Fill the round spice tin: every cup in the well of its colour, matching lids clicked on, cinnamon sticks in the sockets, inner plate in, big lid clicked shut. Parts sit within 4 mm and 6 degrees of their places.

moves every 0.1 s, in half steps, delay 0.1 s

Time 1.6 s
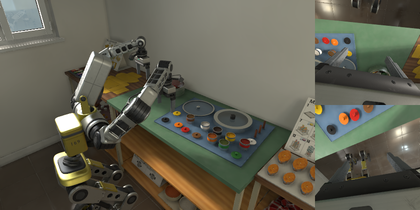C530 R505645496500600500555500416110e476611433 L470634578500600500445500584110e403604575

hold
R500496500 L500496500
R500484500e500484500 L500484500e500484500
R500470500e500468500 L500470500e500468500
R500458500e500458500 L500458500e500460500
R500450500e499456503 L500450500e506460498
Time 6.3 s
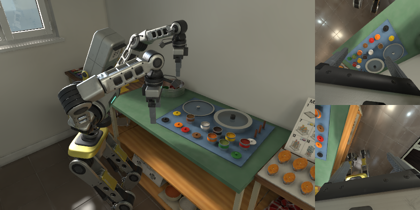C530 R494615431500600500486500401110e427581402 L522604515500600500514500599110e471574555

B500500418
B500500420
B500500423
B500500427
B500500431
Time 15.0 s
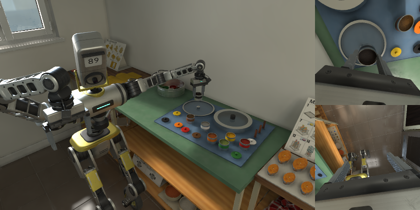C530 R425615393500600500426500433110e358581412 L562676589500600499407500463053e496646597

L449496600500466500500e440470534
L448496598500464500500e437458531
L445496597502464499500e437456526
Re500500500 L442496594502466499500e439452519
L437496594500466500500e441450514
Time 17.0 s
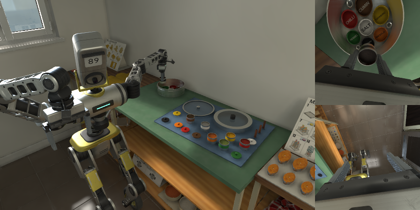C530 R425615393500600500426500433110e358581412 L502677668500600500486500401053e461630609

hold
hold
L499512498
L498530496
L498554496499500498500
L499570498
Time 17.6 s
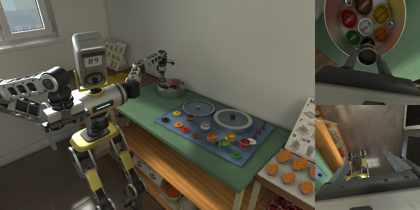C530 R425615393500600500426500433110e358581412 L502679668499600500486500401053e460632609

L500566500
L500552500
L500538500
L498526501
L500520500
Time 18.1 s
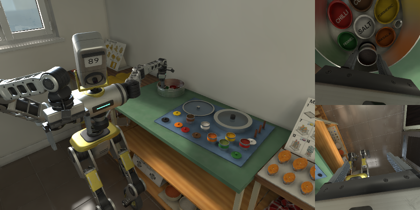C530 R425615393500600500426500433110e358581412 L502696668500600500486500401053e459640609

L500516500
hold
L500502500
hold
hold
L500502500500500500510
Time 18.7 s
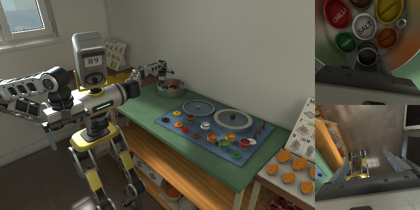C530 R425615393500600500426500433110e358581412 L502699668500600500486500401053e460642609

L500502500500500500508
hold
hold
L500490500
L500474500
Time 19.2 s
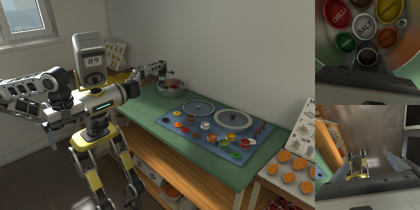C530 R425615393500600500426500433110e358581412 L502700668500600500486500401061e459642609

L506448493
L516422487500498500500e496466500
L534414473500496500500e502466499
L555426455499494498500
L570450440499492498500
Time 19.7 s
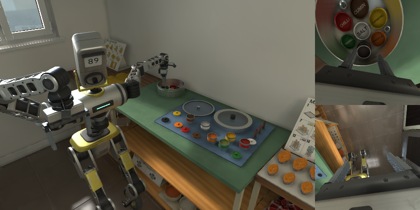C530 R424615393500600500426500433110e358581412 L505684665501600500488500401061e459635610

L579476430499490498500
L583494424499488498500
L582502422500488496500
L579504419500490496500e528512499
L578504417498490496500e538512497
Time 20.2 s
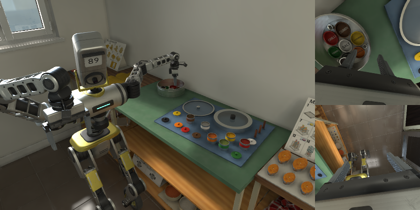C530 R425615393500600500426500433110e358581412 L528678644503600501498501400061e463632609

L575504416498488496500e537510495
L573506415499488498500
L572506413501488497511
L569504412500488496500
L566504409498488496500e547506487
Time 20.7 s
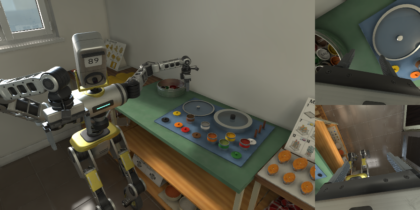C530 R425615393500600500426500433110e358581412 L549679620506600501509501400072e474634608

L563504408498490496500e554508484
L563504406501490497500e552504480
L560504405501488497500e557500476
L557504404501488497500e560502473
L555506403500488496500
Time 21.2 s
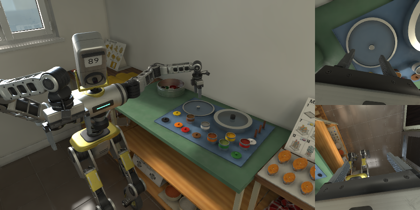C530 R425615393500600500426500433110e358581412 L564680598508600502519500402072e488635603

L551504400500488496500
L549504399499490498500
L548504397499490498500
L544506399500488496500
L542504398500488496500
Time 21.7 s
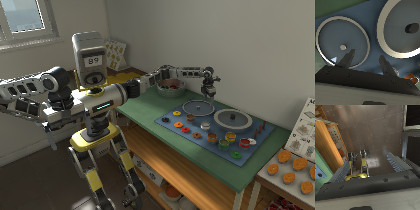C530 R425615393500600500426500433110e358581412 L578681570510599503529500404072e505634592

L538504395501488497500
L537504393501490497500
L534504395501490497500
L529504394501488497500
Re502500499 L529504393500488496500e543498421
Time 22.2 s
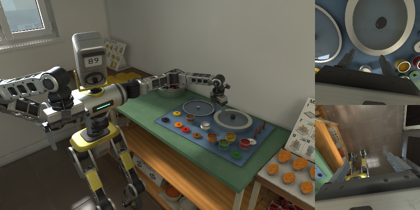C530 R425615393500600500426500433110e358581412 L588683542512599506539500408072e520635575

L526504391500490496500
L523502390501490497500
L520508394501490497500
L517510397501490497500
L514516414501492497500
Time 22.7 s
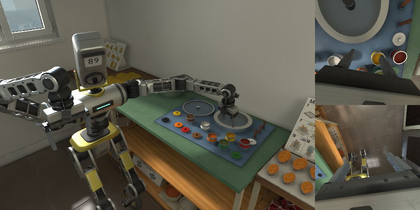C530 R425615393500600500426500433110e358581412 L595684512514599508549500413072e530635551

L509522440501494497500
L504522468
L502514488
L502508499
hold
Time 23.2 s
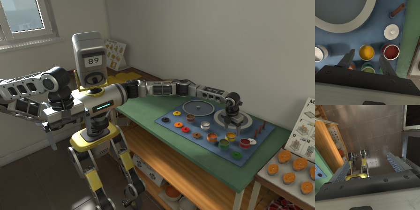C530 R425615393500600500426500433110e358581412 L597689498515598509553500415072e531637536

hold
hold
L497510499
L496524500
L496536500
L498540501
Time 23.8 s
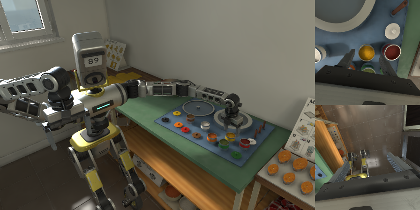C530 R425615393500600500426500433110e358581412 L597691498515598509553500415072e531638537

L498532501
L500520500
L500508500
hold
L500500500500500500472
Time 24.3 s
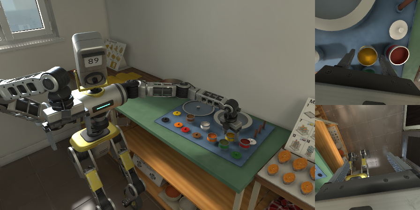C530 R425615393500600500426500433110e358581412 L596699498515598509553500415072e531641537

hold
L500500500
hold
L500496500
L499484503
L499466507500498500500
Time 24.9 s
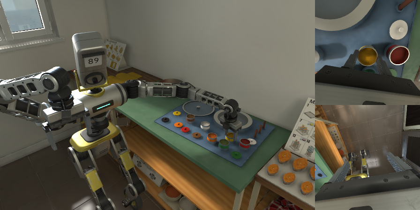C530 R425615393500600500426500433110e358581412 L596698498515598509553500415052e531641537

L490444524500492500500
L480430545500488500500
L471438571500482500500
L465454586500476500500
L461470597501472502500
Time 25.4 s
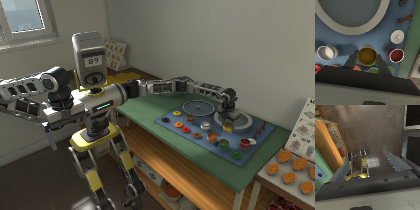C530 R425615393500600500426500433110e358581412 L592684508515598511560500420052e530636549

L459482600501472502500
L458490600501472502500
L458496602501472502500
L458496602500472500500
L458496600500472500500
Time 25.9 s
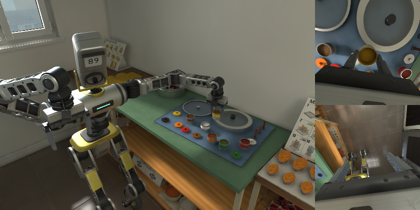C530 R425615393500600500426500433110e358581412 L583680532512598514577500436052e521635573

L458496600501472502500
L458496602499472503500
Re498500501 L458496600498472501500e442502557
L459496600500472500500e441506551
L459496600500474500500e443506546
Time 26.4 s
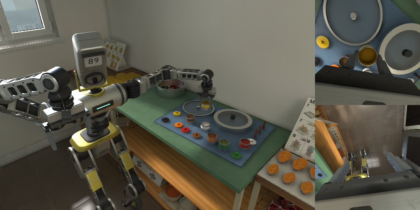C530 R425615393500600500426500433110e358581412 L570678562507599516592500461052e506634591

L458496602501474502500
L458496600501472502500
L458496600502472499500
L458496600502472499500
L459494600500472500500e448484522
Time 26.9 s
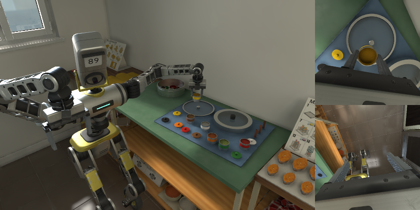C530 R425615393500600500426500433110e358581412 L559678589503598517599500486052e490634602

L459494600500472500500e451488518
L459496600500472500500
L458496600500472500500
L458496600503472501500
L459496600503474501500e476498506
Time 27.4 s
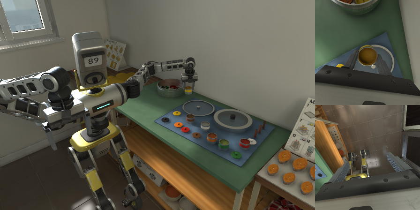C530 R425615393500600500426500433110e358581412 L547676617498599517599500513052e477632607

L459496600500474500500e482502503
L459496600500472500500e492498501
L459496598500472500500e502494499
L461500592502474499500e508494499
L464504585503476501500e515498494
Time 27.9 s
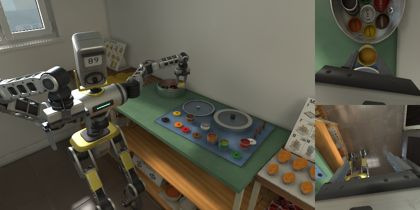C530 R425615393500600500426500433110e358581412 L536675644493599515593500538052e474631607

L474512563503484501500
L486520539502490499500
L494516518
L500510504
hold
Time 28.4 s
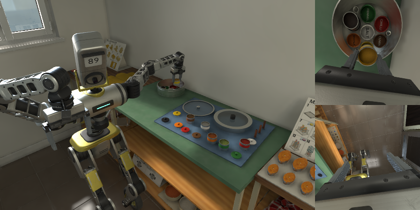C530 R425615393500600500426500433110e358581412 L530679658492598515587500550052e477632607

L502502499
hold
hold
L502512499
L501526497
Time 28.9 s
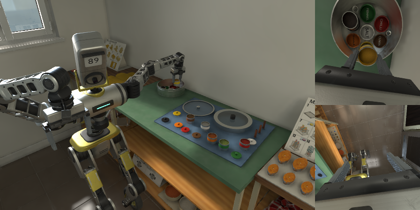C530 R425615393500600500426500433110e358581412 L530680658492598516587499550052e477632607

L501548497499500503500
L500562500
L502560499500500500500
L500548500
L498532501
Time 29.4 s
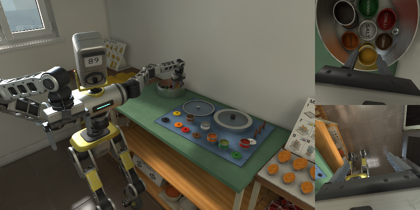C530 R425615393500600500426500433110e358581412 L530694658491598515587501550052e478637607

L500522500
L500518500
L500516500
hold
hold
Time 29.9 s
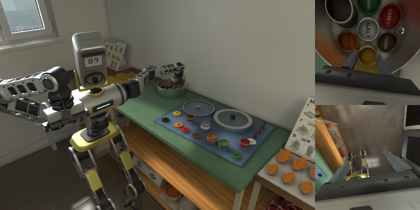C530 R425615393500600500426500433110e358581412 L530699658491598515587500550052e478641606

hold
L500502500500500500510
L500502500500500500509
hold
hold
L500490500
